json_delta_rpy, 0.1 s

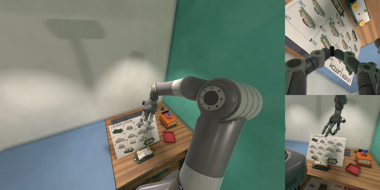R 558 33 320, 6 23 -97, -93 37 3, 4, tips 0 -16 175, 30 94 176, 0 12 177, -30 94 177. Base. Camera 28 143 905, 82 -13 -56, -15 -99 0

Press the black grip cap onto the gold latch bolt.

{"arm": {"position": {"x": -16.2, "y": 2.8, "z": -12.1}, "rotation": {"roll": 0.4, "pitch": 0.3, "yaw": 3.0}, "grip": 0.00}}
